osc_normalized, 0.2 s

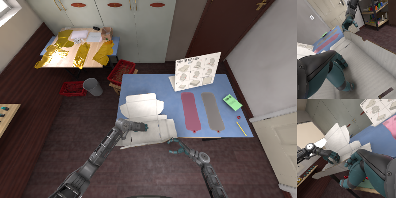R 228 -158 823, -12 95 -30, 99 12 0, 44, tips 15 17 124, 21 76 126, 4 76 125, -12 77 122. L 351 65 797, 2 1 -100, -6 100 1, 56, tips 15 -11 125, 20 -82 125, 4 -83 125, -13 -83 122. Base. Head 0 64. Camera 223 0 1640, 44 0 -90, 0 -100 0

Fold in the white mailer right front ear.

[0.162, 0.099, 0.003, 0.000, 0.000, 0.000, 0.10, 0.000, 0.000, 0.000, 0.000, 0.000, 0.000, 0.000, 0.000, 0.000, 0.000, 0.000, 0.000, 0.000, 0.000, 0.000, 0.000, 0.000, 0.000, -0.21, 0.000, 0.000, 0.000, 0.000, 0.000, 0.000, 0.000, 0.000, 0.000, 0.000, 0.000, 0.000, 0.000, 0.000, 0.000, 0.000, 0.000]
